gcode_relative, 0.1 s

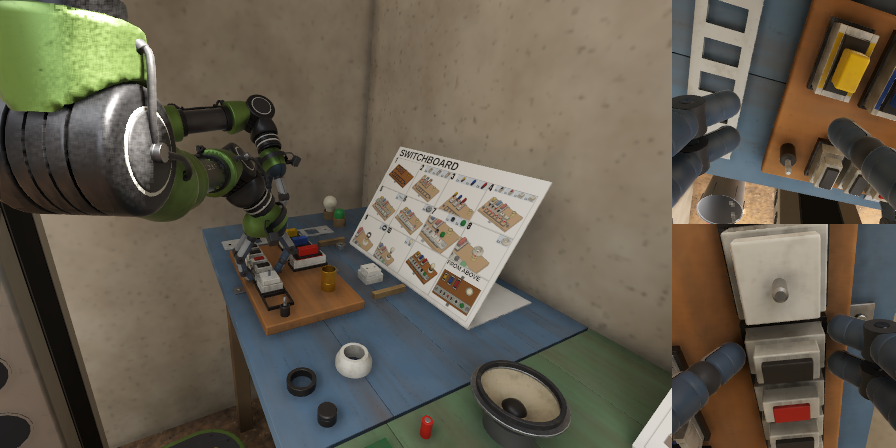R 291 34 863, -3 11 -99, -100 7 4, 47, tips 0 -31 144, 12 33 146, -12 33 146. L 382 200 937, 0 0 -100, 11 -99 0, 51, tips 0 35 145, 12 -33 147, -12 -33 147. Base. Camera 73 -599 1226, 49 79 -36, 85 -52 3

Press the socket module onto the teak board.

T1 G91 G1 X0.0 Y-0.1 Z6.1 A0.0 B0.0 C0.0 S51.6
T1 M100 (thumb) 0.0 -1.9 0.2
T2 G91 G1 X0.0 Y0.0 Z0.0 A0.0 B0.0 C0.0 S51.1
